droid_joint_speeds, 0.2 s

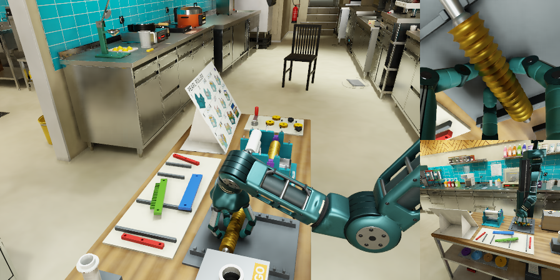R joints 29 18 94 -34 -89 -127, 429 -261 32, 0 0 -100, -3 100 0, 37, tips 0 -24 150, 30 17 153, -20 12 150. Torso joints 717. Base. Camera 554 308 603, -13 -88 -47, -99 16 -3

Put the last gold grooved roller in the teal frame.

[0.00, 0.01, 0.01, 0.00, -0.02, -0.01, 0.85, 0.000, 0.000, 0.000, 0.000, 0.000, 0.000, 0.000, 0.000, 0.000, 0.000, 0.000, 0.000, 0.00]
